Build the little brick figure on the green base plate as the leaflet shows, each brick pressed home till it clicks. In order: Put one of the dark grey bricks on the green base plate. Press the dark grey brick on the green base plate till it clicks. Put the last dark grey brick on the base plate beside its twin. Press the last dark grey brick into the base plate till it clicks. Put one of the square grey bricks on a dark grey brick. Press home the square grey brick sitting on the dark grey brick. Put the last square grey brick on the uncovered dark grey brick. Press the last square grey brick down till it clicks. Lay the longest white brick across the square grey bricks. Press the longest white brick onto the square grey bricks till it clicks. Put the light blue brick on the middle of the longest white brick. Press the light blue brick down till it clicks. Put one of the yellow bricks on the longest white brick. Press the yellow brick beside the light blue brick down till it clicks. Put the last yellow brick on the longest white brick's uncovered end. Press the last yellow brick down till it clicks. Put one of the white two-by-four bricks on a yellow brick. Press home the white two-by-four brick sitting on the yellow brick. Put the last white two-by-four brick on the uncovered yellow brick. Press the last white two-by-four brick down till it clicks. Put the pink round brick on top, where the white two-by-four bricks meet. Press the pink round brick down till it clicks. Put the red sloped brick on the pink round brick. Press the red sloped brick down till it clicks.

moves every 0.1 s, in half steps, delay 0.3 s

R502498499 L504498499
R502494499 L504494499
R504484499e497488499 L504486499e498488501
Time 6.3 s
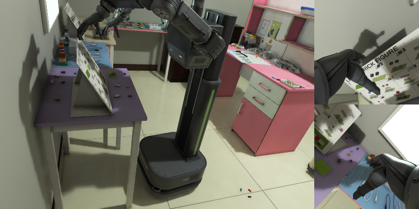C531 R433595612500600500408500461081t513490603i518589604m503590605r489590602l476588586e509502634 L429570501500600500592500539081t513510603i518411604m503410605r489410602l476412586e510519462

R504470499e497472499 L502470499e498474501
R504454499e498458501 L504454499e498458501
R504442499e500448500 L504442499e499450503
R502436499e502444499 L504436499e499446503
R502436499e501444497 L502436499e499446503
R502440499e499446498 L502442499e499448503
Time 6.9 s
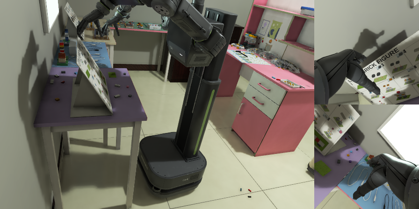C531 R433590612500600500408500461081t513490603i518589604m503590605r489590602l476588586e509496634 L429565501500600500592500539081t513510603i518411604m503410605r489410602l476412586e510512462

R504448499e498450501 L502448499e498450501
R504448499e496450501 L504450499e498450501
R504448499e496450501 L504448499e498450501
R502444499e497448499 L504444499e498448501
R504446499e496448500 L504446499e498450501
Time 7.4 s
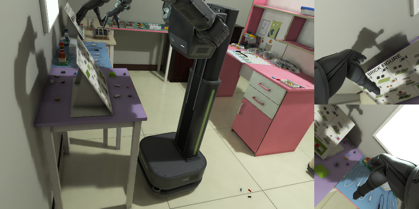C531 R433578612500600500408500461081t513490603i518589604m503590605r489590602l476588586e510486634 L429553501500600500592500539081t513510603i518411604m503410605r489410602l476412586e510503462

R504448499e496448500 L504448499e498448501
R504448499e496448500 L504448499e498448501
R502446499e496448501 L504446499e498448501
R502450499e494450502 L504450499e496450501
R504462499e490456502 L504462499e496456501
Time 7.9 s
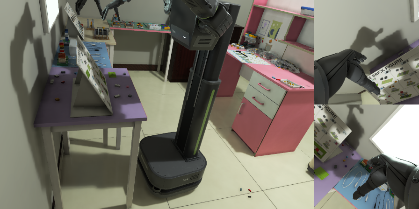C531 R433566612500600500408500461081t513490603i518589604m503590605r489590602l476588586e510473634 L429541501500600500592500539081t513510603i518411604m503410605r489410602l476412586e510489462

R504478499e490472502 L504478499e496472501
hold
hold
hold
hold
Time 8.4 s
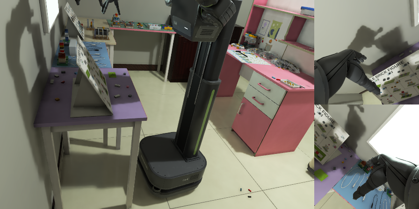C531 R433558612500600500408500461081t513490603i518589604m503590605r489590602l476588586e508465635 L429533501500600500592500539081t513510603i518411604m503410605r489410602l476412586e510481462

hold
Rm500497500
Ri498500500m500480498r500487501l500496502
Ri496500500m501457483r500463494l502476506
Ri496500500m502453463r502448471l505451493
Ri497500500m501471463r502460456l506451469
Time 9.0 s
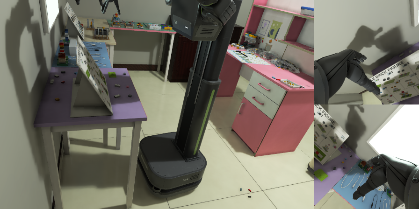C531 R433558612500600500408500461081t513490603i517589604m503583605r489587603l476587586e508465634 L429533501500600500592500539081t513510603i518411604m503410605r489410602l476412586e510481462

Rm501490477r502483464l504472462
Rm500498493r501497483
Rm500499496l500501489
Rt500501500i500499500r500500496l500500495 L503500497
R504492494493494499500t500507501i500494501 L516518481500502500500
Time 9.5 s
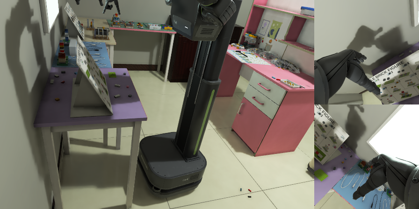C531 R433558612500600500408500461061t513489603i513589604m505537566r492534559l482532555e508465634 L429533501500600500592500539081t513510603i518411604m503410605r489410602l476412586e510481462

R506484489484488498500t500510499i500489496 L531544459499504503500
R508492482473490496500t500512494i500485489 L548566438499508503500
R509508475464498495500t500513487i500487487 L558578425497508503500
R509524468457504496500t500510488i500490491 L562584419497510503500e540524422
R510532466454508497500t500510492i500497496 L562588417496508501500e543526425
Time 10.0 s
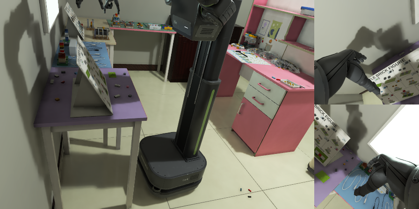C531 R434556610502600492410498457043t513500602i513575600m505537563r492534556l482532550e511469640 L433539496499600499593501537081t513510603i518411604m503410605r489410602l476412586e512482455

R510536466454508497500t499504497i500497499 L560588418498508501500e544530428
R512538465454508497500t500504499i500497500 L562588419498508501500
R513542458455510496500t500504499i500496499m500500499 L563588421499508503500
R514544449455512496500t501500500i500499500 L566588422497508503500
R517548429458514497500t500503499i500496499 L567592426496508501500e556572426
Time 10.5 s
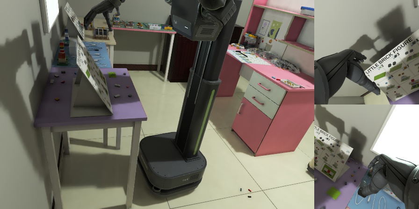C531 R435563602504592460408488463026t513513591i513565591m505537563r492534556l482532550e514488654 L445558479497600497595504531081t513510603i518411604m503410605r489410602l476412586e522489438

R521550412462514496500t501509498i502490497m500500498r500500498l501501498 L569594431496508501500e560586429
R525550395469514493500t500500501i500500501m500500501r500499500l501500500 L573598440496506501500e564594433
R528544383479514491500t500498501m500500501 L574600449497506503500e567596443
R528538377490512491500i499506502r500500501l500500501 L578602458e569600453
R529530374500508489500t500498500 L581602465499504503500
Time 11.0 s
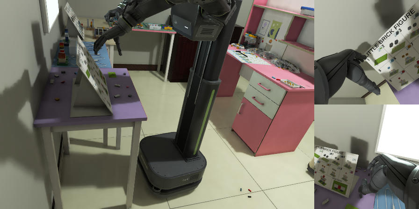C531 R439573586501575434404482478015t514520589i515558590m505537561r492534555l482533549e512510661 L459578464495600495597506525081t513510603i518411604m503410605r489410602l476412586e534504423

R528526372506504489500 L583602471497504503500e569590472
R528522372510498487500 L584604479497504503500
R526514371513490490500 L585604485497504503500
R523506370516482491500 L585604492e560574493
R522496373519472494500e405580424 L585604498499502503500
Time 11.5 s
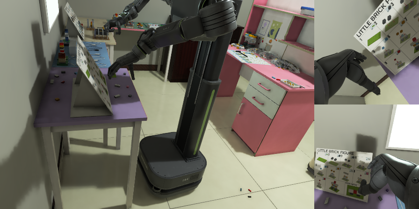C531 R444580559503574433402489483022t513515590i514564592m505537562r492534556l482533550e495522656 L476600456492599494597509522081t513510603i518411604m503410605r489410602l476412586e549524415

R519488376521466498500 L587604502497502503500
R518484383522460502500 L587604506
R516484390524460506500 L586602511497500503500
R517486396525462509500 L586602515e533568517
R516488401529464512500 L587600519498498505500e528570521
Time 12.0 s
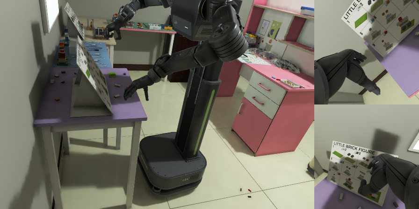C531 R449580533518582446407496463023t513515590i514564592m505537562r492534556l482533550e475539640 L494623456490599492597511520081t513510603i518411604m503410605r489410602l476412586e560539415

R518492406530468516500 L586600521
R521498412532472520500 L588600525497498503500
R524504419533478523500 L587600528497498503500
R524508426533482528500 L587600530
R526502429533482528500e464472383 L585598530497496503500
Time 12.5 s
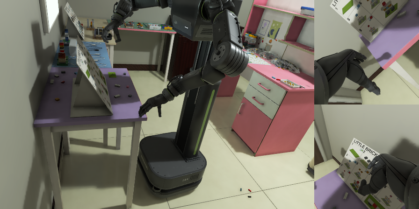C531 R452579512521593470420499440023t513515590i514564592m505537562r492534556l482533550e460543615 L512645460488599490597514521081t513510603i518411604m503410605r489410602l476412586e565553419

R526494429530478527500e467442382 L585598530e520576550
R523482433525476524500e474422392 L585598530497494503500e529578557
R520472438519474520500e483420410 L585598530499494503500e539576564
R515474457512480513500e491442441 L585598530497494503500
R509482479 L585598530497494503500
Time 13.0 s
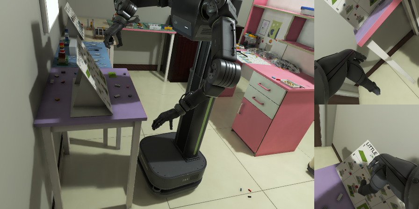C531 R457579497505600495431500428023t513515590i514564592m505537562r492534556l482533550e452535590 L530666466485598488596517523081t513510603i518411604m503410605r489410602l476412586e569569429

L584598531497494503500e540570589
R499498503500498500500 L584598531496494501500
L585598530496492501500
L584594527496492501500
L572580523
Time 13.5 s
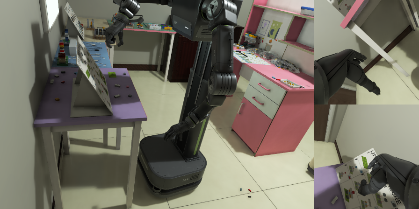C531 R459576491500600500437500422023t513515590i514564592m505537562r492534556l482533550e451528583 L547688472483598486594520527081t513510603i518411604m503410605r489410602l476412586e577585447

L555562519497496499500
L532536511497496499500
L517518504
hold
hold
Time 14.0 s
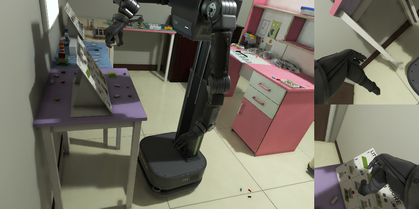C531 R458576491500600500438500422023t513515590i514564592m505537562r492534556l482533550e451528583 L561704477483597484593521530081t513510603i518411604m503410605r489410602l476412586e582596473

R503498501
hold
hold
hold
hold
R503498503
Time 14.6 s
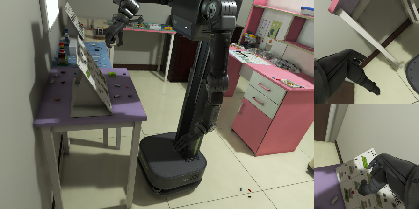C531 R458576491500600500438500422023t513515590i514564592m505537562r492534556l482533550e451528583 L562705477483597483593521531081t513510603i518411604m503410605r489410602l476412586e582596475

hold
hold
R501498502
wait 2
B502498502
B508489510
B517476522
B525466531
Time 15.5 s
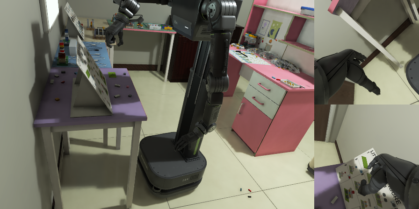C531 R459576492500600500438500422023t513515590i514564592m505537562r492534556l482533550e451528583 L562705477483597483593521531081t513510603i518411604m503410605r489410602l476412586e581596475

B528462534
B526465532
B519475524
B509488511
hold
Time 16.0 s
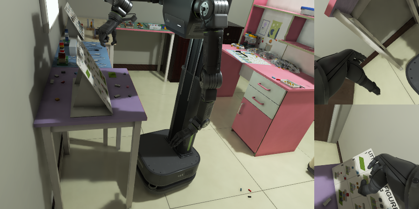C531 R447576492500600500445500416023t513515590i514564592m505537562r492534556l482533550e430528581 L552705486485597482589521539081t513510603i518411604m503410605r489410602l476412586e571596487

hold
hold
hold
hold
hold
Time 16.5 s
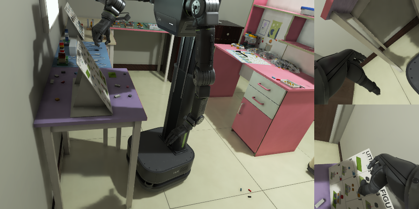C531 R446575490499600500448500415023t513515590i514564592m505537562r492534556l482533550e426528580 L550705489485597481588522542081t513510603i518411604m503410605r489410602l476412586e569596489

hold
hold
hold
hold
hold
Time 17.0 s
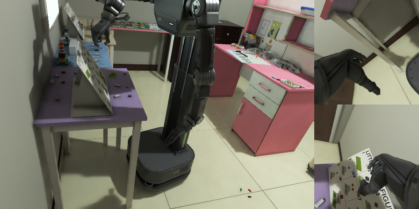C531 R445576490500600500448500415023t513515590i514564592m505537562r492534556l482533550e426528580 L549705489485597481588521542081t513510603i518411604m503410605r489410602l476412586e569596489

R493514526500494500500
R486530555500488500500
R478546584500486500500
R472552602500488500500
R470558609500492500500e508520617
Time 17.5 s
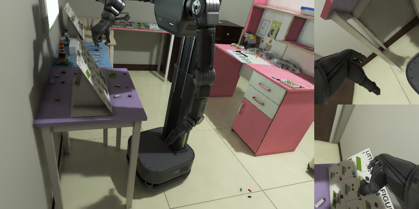C531 R444577492500600500449500414023t513515590i514564592m505537562r492534556l482533550e425529584 L549705489485597481588521542081t513510603i518411604m503410605r489410602l476412586e569596489

R470562609e515516617
R473566606500498500500
R473568604
R477570604
R480570605
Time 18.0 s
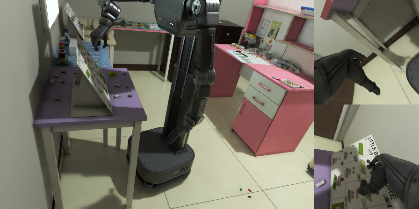C531 R437589513500600500456500410023t513515590i514564592m505537562r492534556l482533550e427533609 L549705489485597481588521542081t513510603i518411604m503410605r489410602l476412586e569596489

R486566609
R491562611500500500500
R496556614
R501552616
R504550617
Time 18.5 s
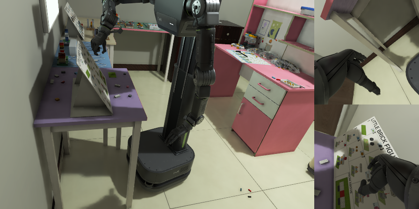C531 R433602533500600500456499410023t513515590i514564592m505537562r492534556l482533550e434536626 L549705489485597481588521542081t513510603i518411604m503410605r489410602l476412586e569596489

R504550617
R498556613
R489562608
R471574594
R455582576500502500500
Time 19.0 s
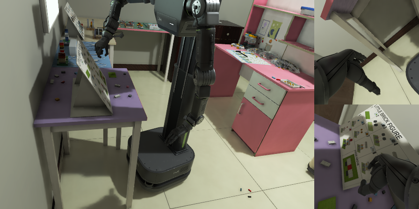C531 R432615561500600499456499410023t513515590i514564592m505537562r492534556l482533550e448534648 L549705489485597481588521542081t513510603i518411604m503410605r489410602l476412586e569596489

R441590552
R435592532500506500500
R447584517500512500500
R465570510501518502500
R484544504501516502500
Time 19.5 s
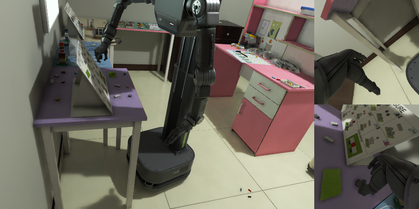C531 R423632578500600499455499411023t513515590i514564592m505537562r492534556l482533550e449537648 L549705489485597481588521542081t513510603i518411604m503410605r489410602l476412586e569596489

hold
R499504498
hold
hold
hold
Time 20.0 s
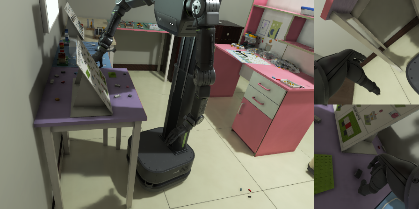C531 R417644580500600499447499415023t513515590i514564592m505537562r492534556l482533550e450545645 L549705489485597481588521542081t513510603i518411604m503410605r489410602l476412586e569596489

hold
hold
R503498497
hold
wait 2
R509510494500498500500
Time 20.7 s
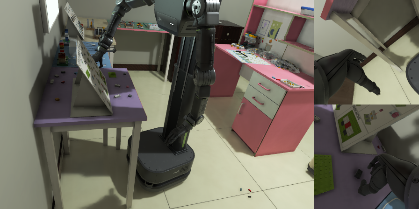C531 R417644579499600499447499415023t513515590i514564592m505537562r492534556l482533550e450545645 L549705489485597481588521542081t513510603i518411604m503410605r489410602l476412586e569596489

R513522490500496500500
R514528488
R511528491
R507522495
R504516499
R502510499
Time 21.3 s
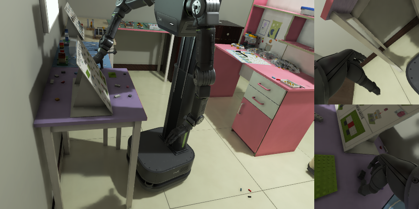C531 R419647578500600499449499414023t513515590i514564592m505537562r492534556l482533550e450548644 L549705489485597481588521542081t513510603i518411604m503410605r489410602l476412586e569596489

hold
hold
hold
R502498499t501505500i501495500
R502496499
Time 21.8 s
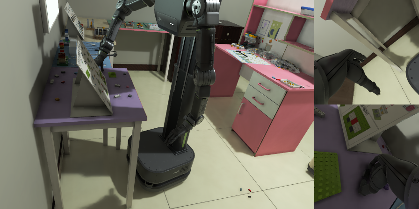C531 R419650577499600499449499414022t513515590i514563591m505537562r492534556l482533550e450551643 L549705489485597481588521542081t513510603i518411604m503410605r489410602l476412586e569596489

Ri500495500
Rt500502500i500495500
Rt500502500i500495500
Rt500502500i501495500
Rt500503500i500495500
Rt500501499i500498499
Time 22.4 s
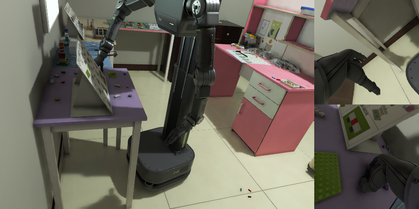C531 R419650577500600499449499414015t514520590i514557591m505537562r492534556l482533550e450551643 L549705489485597481588521542081t513510603i518411604m503410605r489410602l476412586e569596489

Rt500503498i500496498m500500498r500500498l500500498
Ri501496497m500500497
R502494499t501505499i501494498r500500497l501500498
R502488499500502500500m500500497l501501498
R506476500500514500500r500500498e502484510
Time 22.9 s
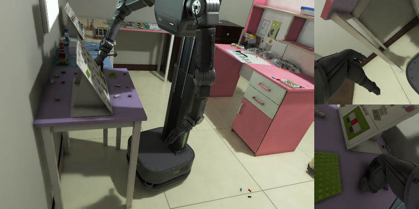C531 R419650577500600499449499414011t514522590i515555591m505537561r492534554l482533549e450551643 L549705489485597481588521542081t513510603i518411604m503410605r489410602l476412586e569596489

R512468497500526500500m500500497r500500498l500500498e511488517
R530474494500536500500
R548486490500540500500t500505498m500500497r500500498l500500498
R566494487500542500500
R576496485499544503500m500500498r500500498l500501498
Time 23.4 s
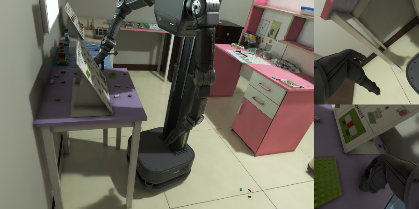C531 R421646577500600499439499421011t515522591i515554592m505537556r492534551l482533546e452549645 L549705489486597481588521542081t513510603i518411604m503410605r489410602l476412586e569596489

R584492488499544503500
R584490490499542503500m500501498r500501498
R571494495500542500500
R555502497500542500500
R532514498500542500500
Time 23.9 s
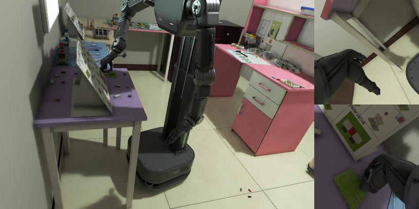C531 R435645575499600499419498442011t515522591i515554592m505537554r492534549l482534544e457553647 L549705489485597481588521542081t513510603i518411604m503410605r489410602l476412586e569596489

R516522498500540500500e511540478
R506520500500528500500
R502510499
hold
hold
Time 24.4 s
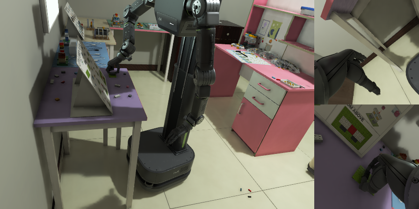C531 R444647574498600499404498471011t515522591i515554592m505538553r492535548l482534544e462562645 L549705489485597481588521542081t513510603i518411604m503410605r489410602l476412586e569596490

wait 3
R500500500
hold
hold
R503504501502500499500
R505506502503502501500
R505508502
R503506501
R500504500
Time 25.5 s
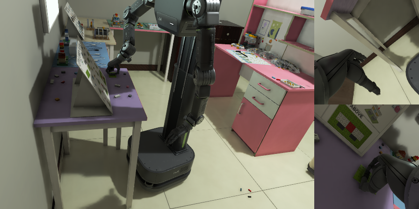C531 R444648574499600500404498472011t515522591i515554592m505538553r492535548l482534544e462563644 L549705489485597481588521542081t513510603i518411604m503410605r489410602l476412586e569596490

R497504499
hold
hold
hold
R500502500
Rt499504498i501494497r500501499l500501499
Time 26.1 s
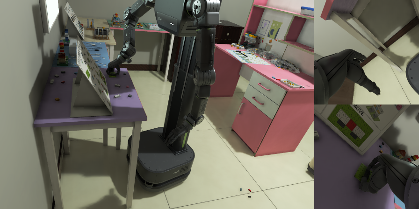C531 R444649575498600500404498473011t515522591i515554592m505538553r492535547l482535543e462564644 L549705489485597481588521542081t513510603i518411604m503410605r489410602l476412586e569596490

R501502502
hold
R498502501
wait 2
R500500500
R500498500
hold
R502498499503502501500
R502500499
R504502499
R502504499
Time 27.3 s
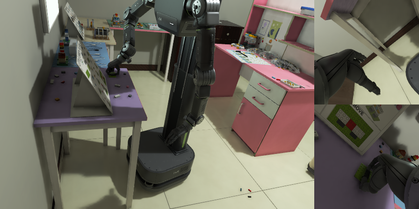C531 R444649575498600500404498473011t514522591i515555592m505538553r492535547l482535543e462564644 L549705489485597481588521542081t513510603i518411604m503410605r489410602l476412586e569596490

hold
hold
R502504499
R500504500
hold
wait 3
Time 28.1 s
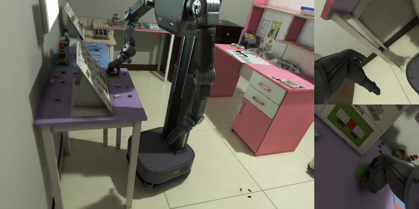C531 R444649575498600501403498474011t514523590i515555591m505538553r492535547l482535543e462564644 L549705489485597481588521542081t513510603i518411604m503410605r489410602l476412586e569596490

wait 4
R500502500
R500500500
R500498500500502500500
R502500499500504500500
R501502497501504502500
R501504497
hold
R500504500
R500504500500498500500
R500504500500496500500
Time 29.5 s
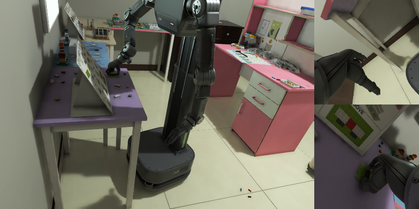C531 R444649575497600502403497476011t514523590i514555591m505538553r492535547l482535543e463565643 L549705489485597481588521542081t513510603i518411604m503410605r489410602l476412586e569596490

R500504500500500500500
R499504498500506500500
R501504497500502500500
R502504499500496500500
R502504499500498500500
R501504502500504500500
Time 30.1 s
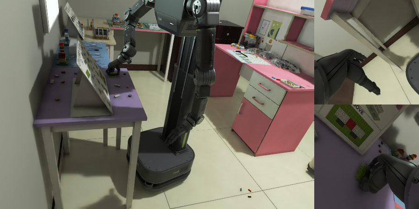C531 R444649574497600501403497477011t513523590i515555591m505538553r492535547l482535543e463565643 L549705489485597481588521542081t513510603i518411604m503410605r489410602l476412586e569596490

hold
R500504500500500500500
hold
hold
hold
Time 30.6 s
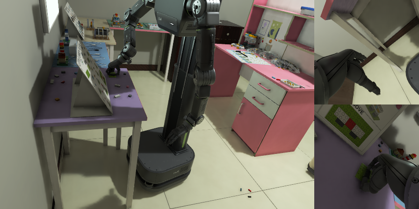C531 R444649574497600501403497477011t513523590i514555591m505538553r492535547l482535543e463565643 L549705489485597481588521542081t513510603i518411604m503410605r489410602l476412586e569596490

R500500500
hold
Rt501503500r499501500
hold
hold
R502500499
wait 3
R500502500t500502499i500497499
R500504500t500499500i500501500
hold
